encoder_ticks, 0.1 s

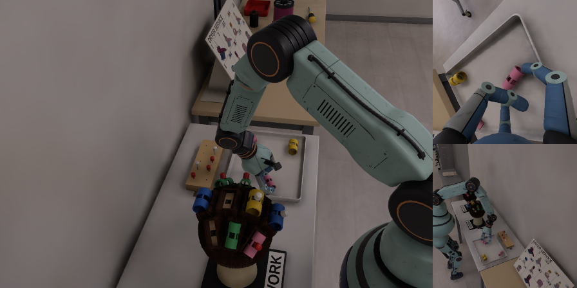R joints 34 54 99 -37 43 -31, 292 -352 0, -44 -25 -86, 75 42 -51, 58, tips 0 29 102, 36 20 147, -35 21 147. Torso joints 307. Base. Camera 223 491 867, 21 -73 -65, -97 -23 -5
2434,2660,3176,1628,2541,1690,58,0,29,102,36,20,147,-35,21,147,307,0,0,2048

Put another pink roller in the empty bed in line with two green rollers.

2434,2660,3176,1628,2541,1690,56,0,29,102,34,19,147,-33,19,147,307,0,0,2048
